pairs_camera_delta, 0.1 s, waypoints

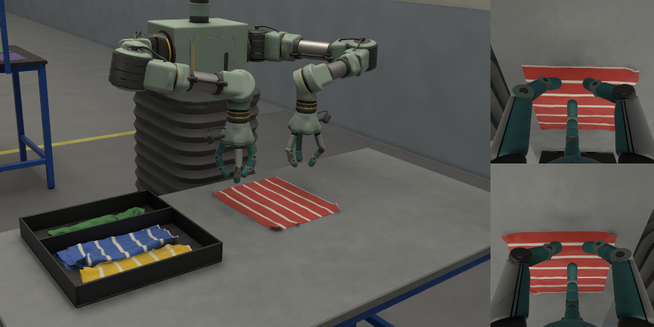R -25 29 1547, -4 94 34, -12 -34 93, 37, tips 0 -27 146, 23 13 146, -23 13 147. L 166 -9 1686, -4 94 34, 93 16 -33, 38, tips 0 27 147, 24 -14 147, -24 -14 147. Base. Camera 655, 4 -94 -34

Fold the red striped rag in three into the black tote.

R: position x=-15 y=-9 z=+19 rotation rx=+0.2 ry=+0.0 rz=+0.2 grip=-1 thumb thumb_x=+0 thumb_y=+1 thumb_z=+0 index index_x=+0 index_y=+0 index_z=+0 middle middle_x=+0 middle_y=+0 middle_z=+0 | L: position x=-15 y=-13 z=+18 rotation rx=+0.1 ry=+0.7 rz=+0.4 grip=+1 thumb thumb_x=+0 thumb_y=-1 thumb_z=+0 index index_x=-1 index_y=+0 index_z=+0 middle middle_x=+0 middle_y=+0 middle_z=+0 | base forward=+0 left=+0 turn_left=+0.0
